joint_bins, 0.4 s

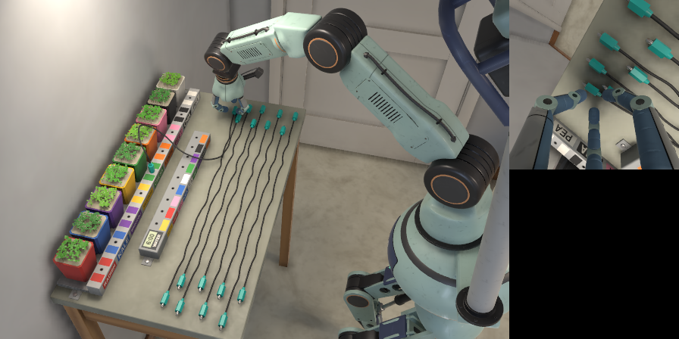R joints 23 44 72 -16 50 -106, 552 -312 889, 1 -30 -95, -7 95 -30, 27, tips 0 -21 147, 19 12 146, -18 10 147. Torso joints 250. Base. Camera 214 810 1909, 16 -65 -74, -97 -23 0

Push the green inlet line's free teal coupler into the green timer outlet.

131 136 124 132 125 125 37 128 130 128 127 127 128 129 127 127 128 128 128 128
